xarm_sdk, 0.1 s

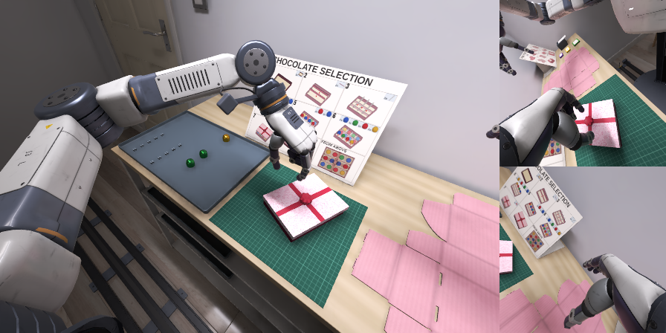R 476 -319 272, 0 0 -100, 100 0 0, 96, tips 15 -12 123, 21 106 124, 4 106 125, -13 107 122, -28 104 102. L 462 25 157, 1 -1 -100, 37 93 -1, 26, tips 14 -18 124, 15 -75 125, 6 -43 74, -10 -40 66, -21 -39 60. Base. Head 15 44. Camera 129 22 483, 69 19 -70, 26 -96 0
right.set_servo_cartesian([476.3, -318.7, 271.8, 180.0, -0.1, 90.0])
right.set_gripper_position(850)
right.move_thumb(15.0, -12.0, 123.1)
right.move_index(21.1, 105.6, 124.2)
right.move_middle(4.0, 106.3, 125.3)
right.move_ring(-12.5, 106.7, 121.6)
right.move_little(-28.1, 104.4, 102.2)
left.set_servo_cartesian([462.2, 24.8, 156.9, -179.5, 0.5, 158.5])
left.set_gripper_position(232)
left.move_thumb(14.5, -18.1, 124.4)
left.move_index(14.6, -75.4, 125.4)
left.move_middle(6.5, -43.3, 74.2)
left.move_ring(-9.5, -40.1, 65.8)
left.move_little(-21.2, -39.1, 59.7)
base.move(0.0, 0.0, 0.0)
head.move(15.4, 44.3)

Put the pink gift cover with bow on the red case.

right.set_servo_cartesian([476.4, -318.6, 271.8, 180.0, 0.0, 90.0])
left.set_servo_cartesian([454.2, 44.2, 176.5, -180.0, 0.1, 158.4])
left.set_gripper_position(231)
left.move_thumb(14.6, -17.5, 124.5)
left.move_index(14.6, -75.8, 125.5)
left.move_middle(6.5, -43.5, 73.8)
left.move_ring(-9.6, -40.0, 65.7)
left.move_little(-20.9, -39.2, 59.2)
base.move(0.0, -0.1, 0.0)
